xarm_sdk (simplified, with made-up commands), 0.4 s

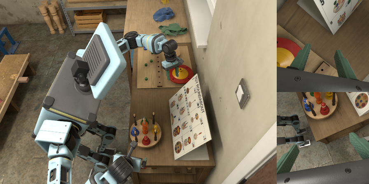R 412 -280 256, 4 54 -84, 100 -9 -1, 110. L 573 310 174, 16 -24 -96, -82 -57 1, 52. Base. Camera 550 -625 1190, -14 61 -78, 99 14 -6
right.set_servo_cartesian([411.7, -279.6, 255.8, -179.3, -33.0, 84.4])
right.set_gripper_position(850)
left.set_servo_cartesian([573.4, 310.0, 174.0, 179.5, -17.0, -55.1])
left.set_gripper_position(406)
base.move(0.0, 0.0, 0.0)

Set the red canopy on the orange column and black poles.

right.set_servo_cartesian([411.7, -279.5, 255.6, -179.3, -32.9, 84.4])
left.set_servo_cartesian([605.7, 407.3, 157.9, 179.8, -18.9, -47.7])
base.move(-0.1, 0.2, 0.0)
